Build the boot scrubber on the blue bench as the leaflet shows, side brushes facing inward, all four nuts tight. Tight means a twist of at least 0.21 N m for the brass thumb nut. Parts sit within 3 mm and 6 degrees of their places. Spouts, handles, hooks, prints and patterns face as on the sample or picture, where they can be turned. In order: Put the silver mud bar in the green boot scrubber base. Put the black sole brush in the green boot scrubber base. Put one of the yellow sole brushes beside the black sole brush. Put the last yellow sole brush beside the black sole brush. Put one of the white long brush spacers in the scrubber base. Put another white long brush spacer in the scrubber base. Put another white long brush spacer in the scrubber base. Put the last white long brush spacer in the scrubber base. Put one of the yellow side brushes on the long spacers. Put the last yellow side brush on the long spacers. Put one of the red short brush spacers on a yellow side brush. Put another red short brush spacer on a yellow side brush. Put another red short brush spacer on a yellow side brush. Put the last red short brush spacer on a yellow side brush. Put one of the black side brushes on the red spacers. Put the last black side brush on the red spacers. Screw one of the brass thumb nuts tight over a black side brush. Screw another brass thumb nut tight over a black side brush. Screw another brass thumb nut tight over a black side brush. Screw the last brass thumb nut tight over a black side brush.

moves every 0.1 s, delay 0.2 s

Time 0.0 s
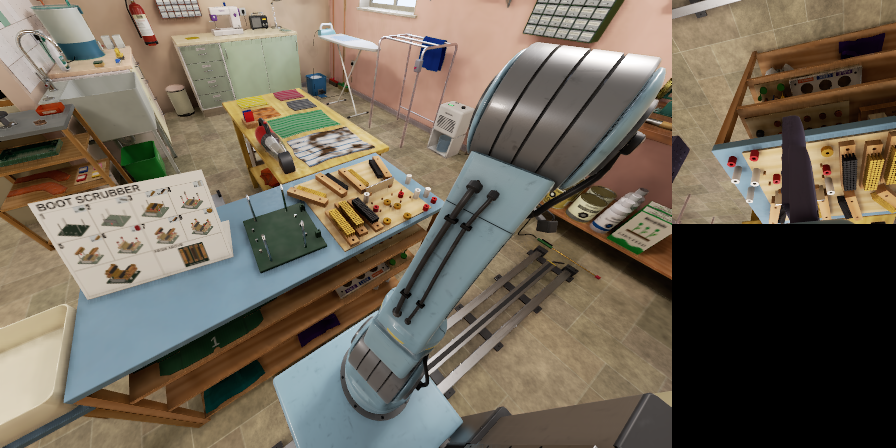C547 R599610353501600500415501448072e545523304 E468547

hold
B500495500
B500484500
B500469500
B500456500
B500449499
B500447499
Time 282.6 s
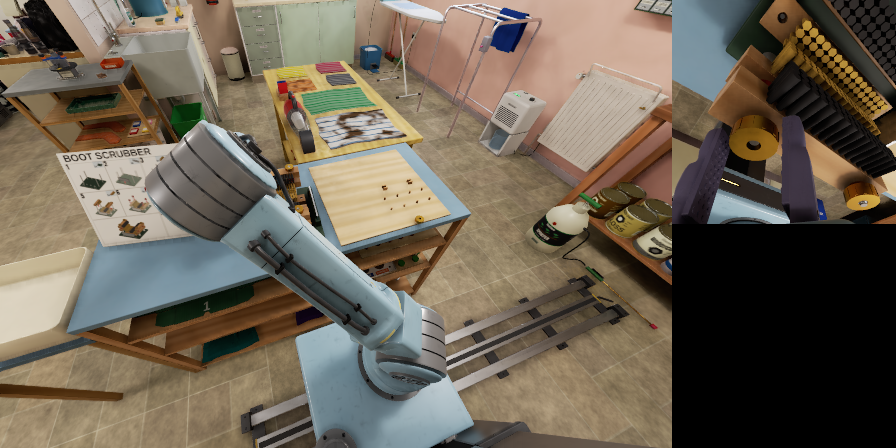C552 R443633368500600501525499597039e469544300 E481552

R491499497500444500500
R492500496500444500500
R494500494500444500500
R495500493500445500500
R497500491500445500500
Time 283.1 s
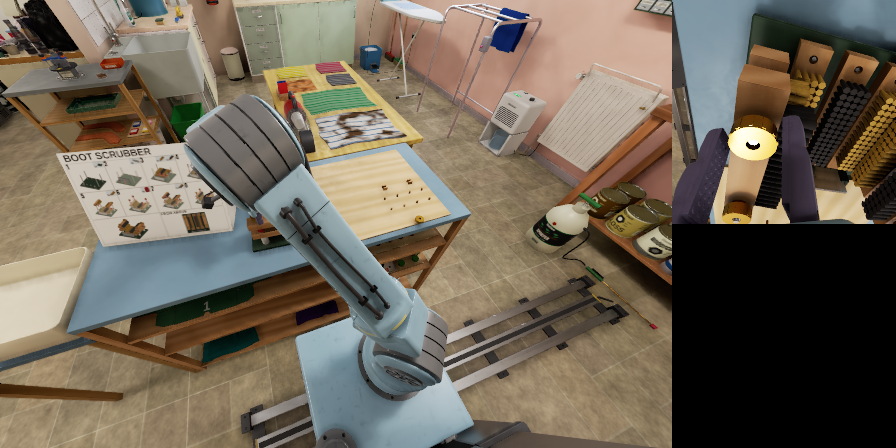C552 R439633367500600501434499575039e476540307 E481552

R498500491500443500500
R500500491500444500500
R502500491500444500500
R505500492500444499500e512495505
R506500493500445499500
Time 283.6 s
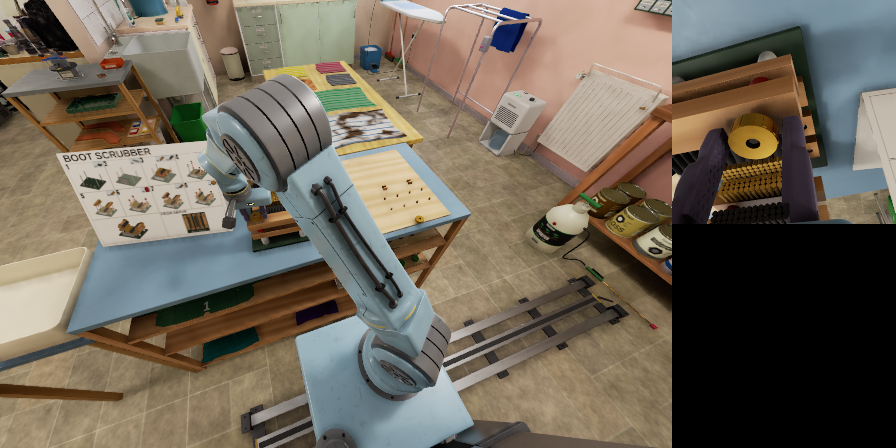C552 R438633363499600501405500468039e484537312 E481552

R506500494500444500500
R508500496500444500500
R509500498500443500500
R509500499500444500500
R509499502500446500500
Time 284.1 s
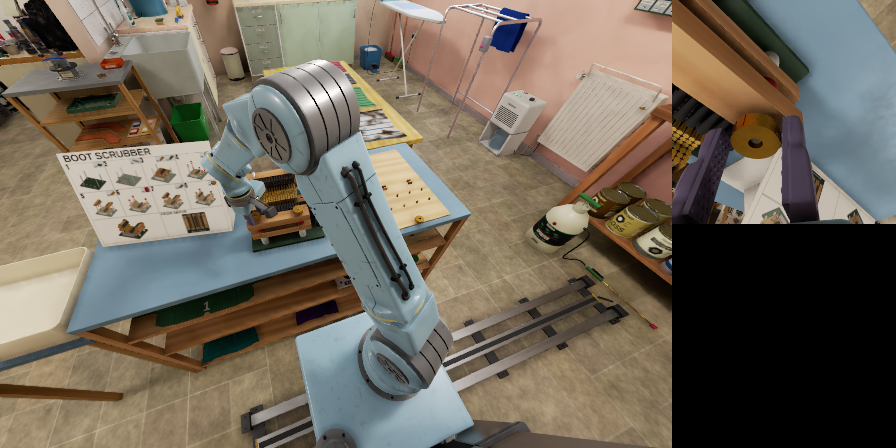C552 R441633359500600501483501401039e492535316 E481552

R509500503500446500500
R508500505500446500500
R506500506500447500500
R504500507500447500500
R503500508500447500500
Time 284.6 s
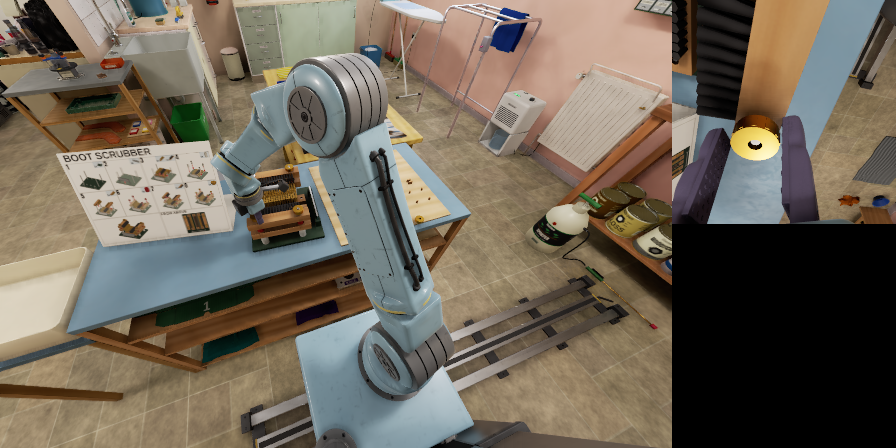C552 R446633361500600502576501435039e500534323 E481552

R501500509500446500500e508506514
R500500509500446500500
R498500507500453499500
R497501505500465500500
R496501502499479500500
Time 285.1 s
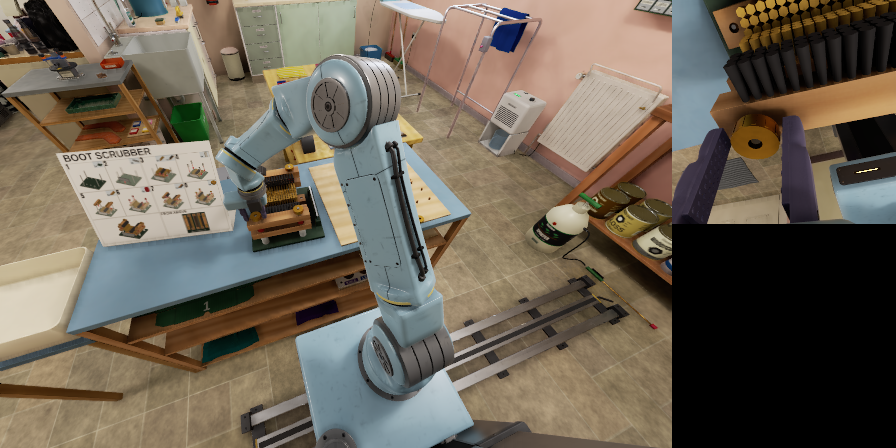C552 R447633365500600502598500521039e506537331 E481552

R497500499499491500461
R497500499500498500500
hold
hold
R500500500
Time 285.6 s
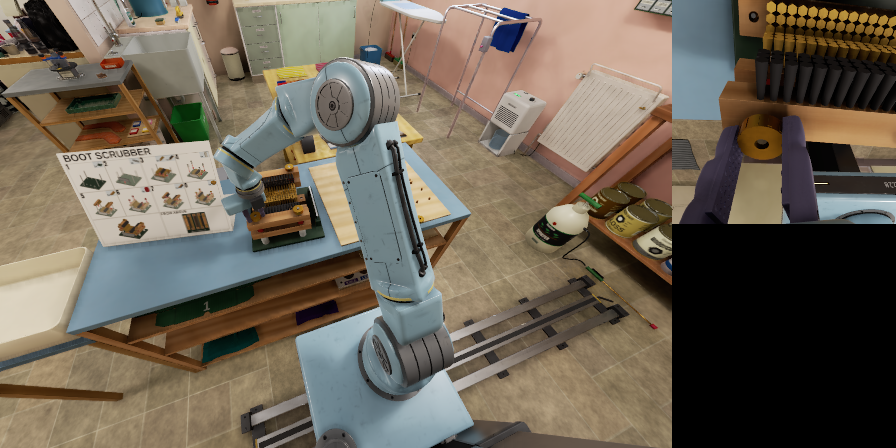C552 R445633366500600501584500555028e507539334 E481552

hold
hold
R501500499500512500500
R502500497500526500500
R501500496500539500500
R501500494500547500500
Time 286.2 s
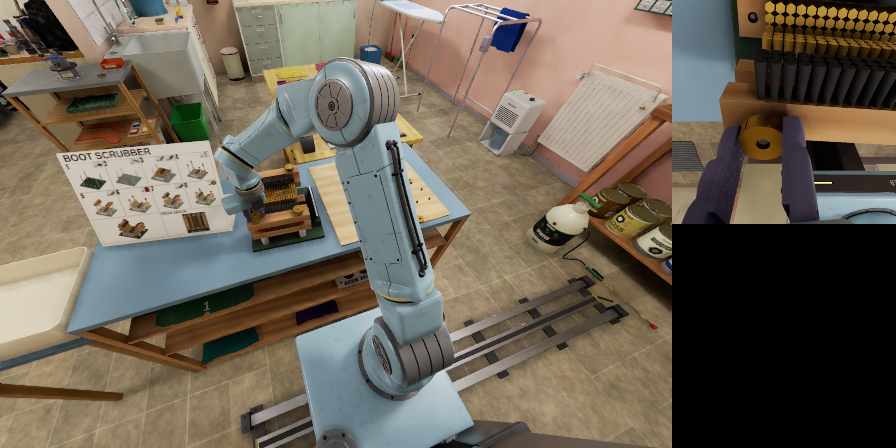C552 R445633366500600501588500548027e506538334 E481552

R500500494500552500500
R498500494500554500500
R497500494500555500500
R496500495500555500500
R495500496500555500500
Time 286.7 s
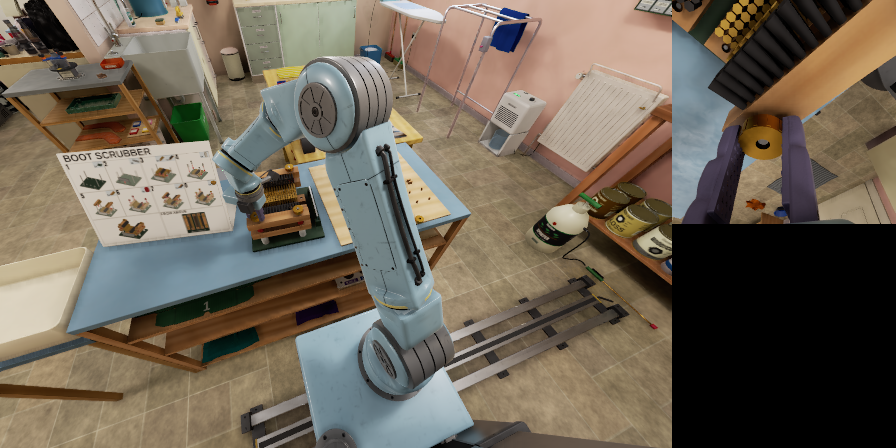C552 R445633363500600501596501472027e502536327 E481552

R494500497500554500500
R493500499500556500500
R493500500500555500500
R493500502500555500500
R493500503500556500500
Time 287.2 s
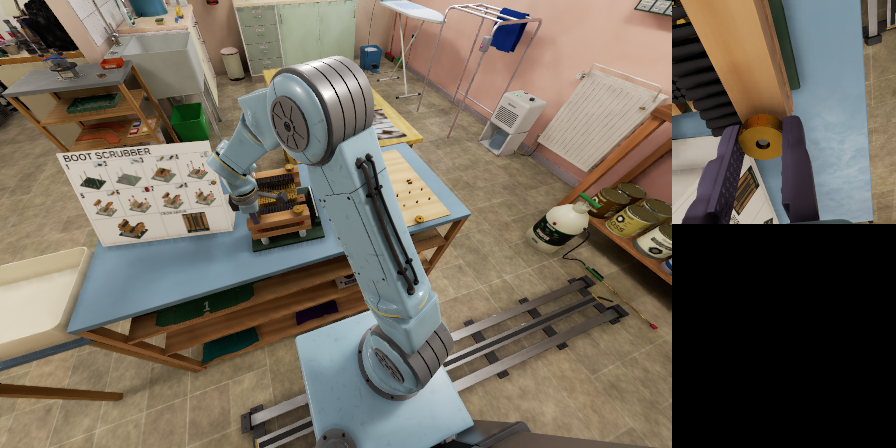C552 R443633361500600501512501401027e495535320 E481552

R493500505500557500500
R494500506500557500500e483504488
R496500507500558500500
R497500508500558500500
R499500508500557500500
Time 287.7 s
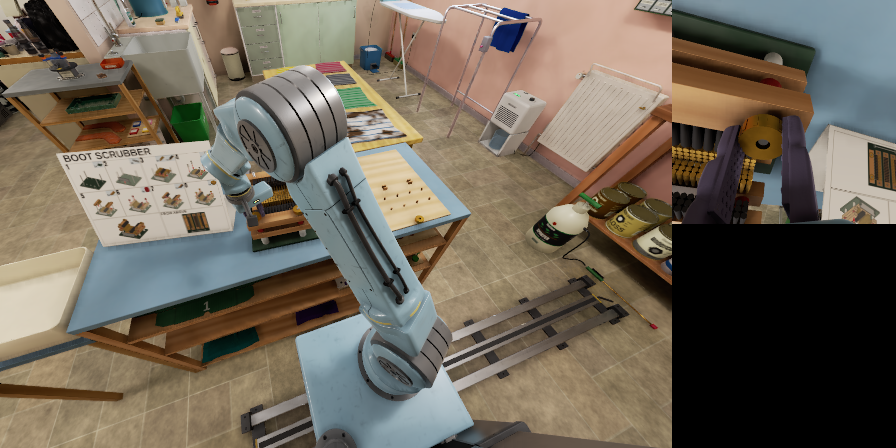C552 R440633362500600501419500442027e487536314 E481552

R500500508500558500500
R502500508500559500500
R504500508500559500500
R505500507500558500500
R506500505500558500500
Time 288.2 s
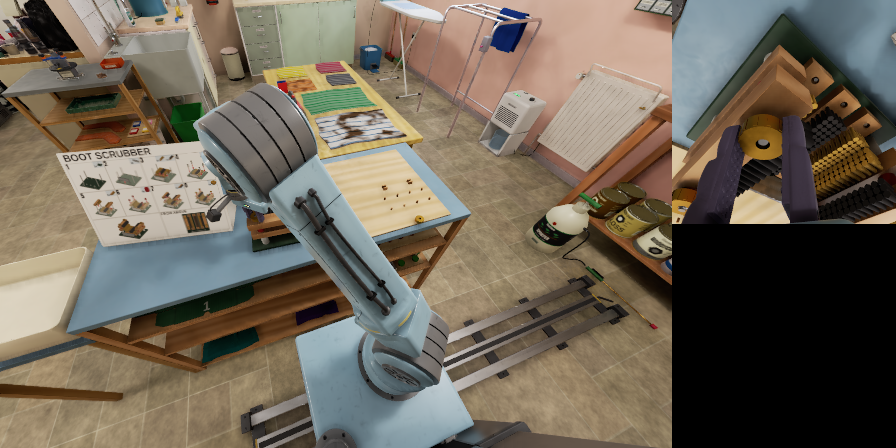C552 R439633365500600501411499546027e479539308 E481552

R507500504500558500500
R507500502500558500500
R508500501500558500500
R507500499500558500500e481511482
R507500497500557500500
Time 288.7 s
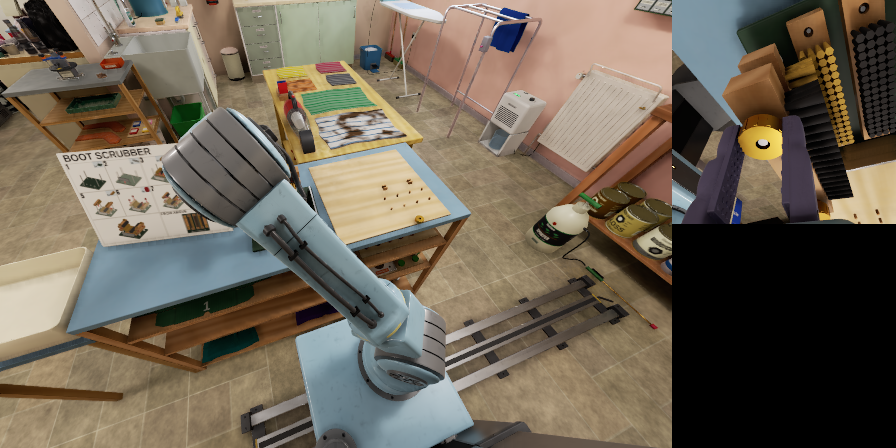C552 R442633367500600501501499600027e472542302 E481552

R506500496500558500500
R505500495500557500500
R503500494500558500500
R502500494500552500500e476523481
R501500495500541500500e472531481
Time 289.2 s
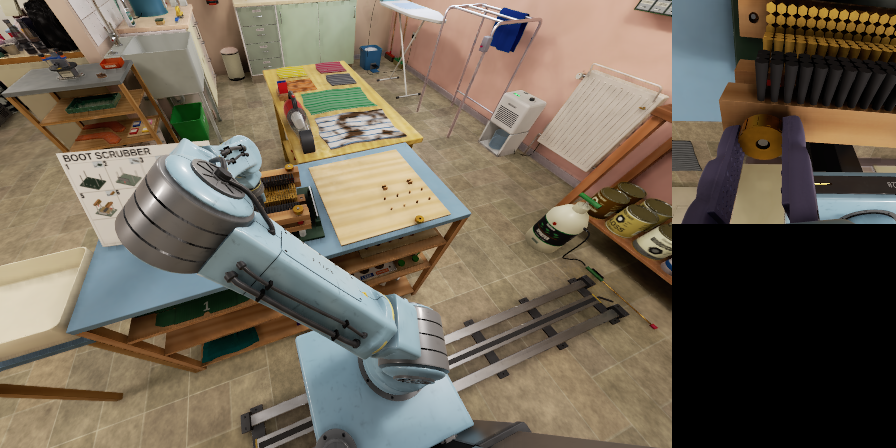C552 R445633365500600501590500544027e462549292 E481552

R500500497500526500500e476530486
R500500499500511500500
R500500500500503500500
hold
hold
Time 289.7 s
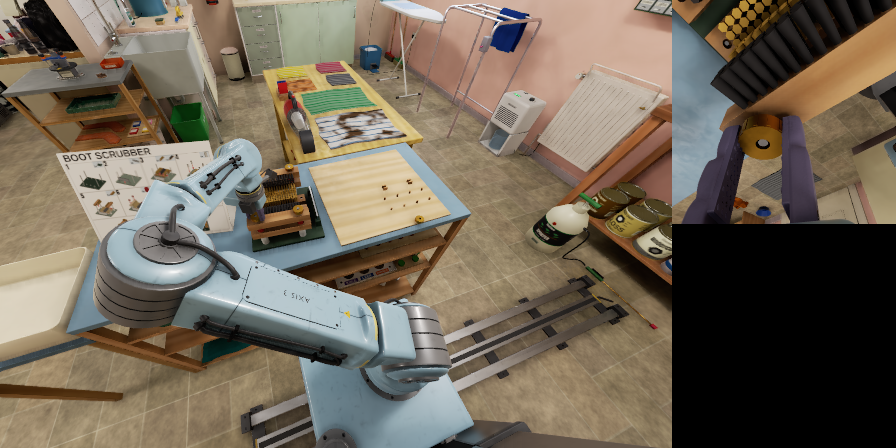C552 R446633363500600501598500481027e450561284 E481552

R500500500500500500512
hold
hold
hold
R501500501500494500500e499502500
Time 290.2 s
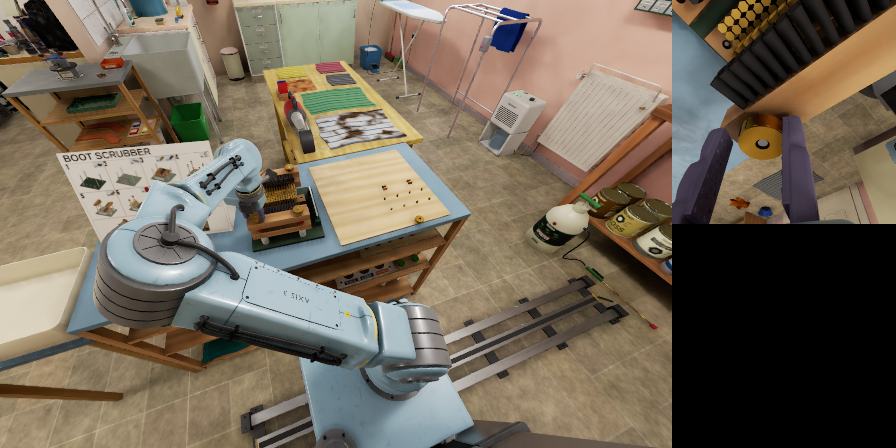C552 R446633363500600501598500481039e450561283 E481552

R503500502500483500500
R504500504500469500500
R502500507500454500500
R498500509500446500500
R495500508500444500500
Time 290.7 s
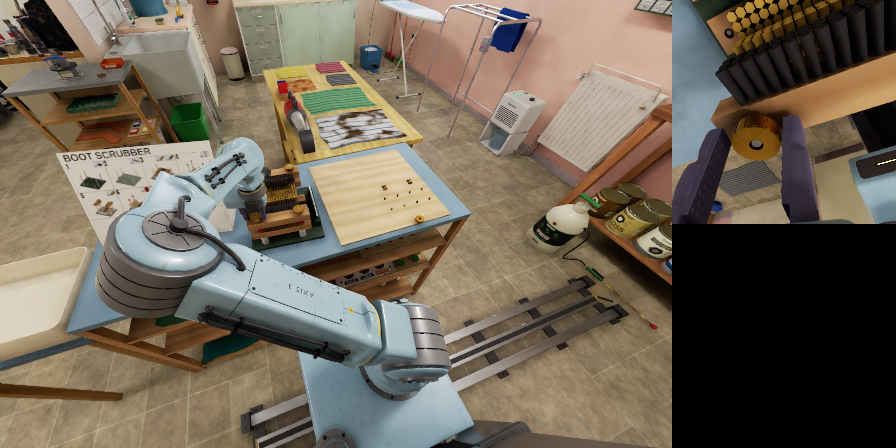C552 R447633364500600501599500517039e452558285 E481552

R494499507500442500500
R492499506500441500500
R492500504500442500500
R491500501500442500500
R491500499500442500500
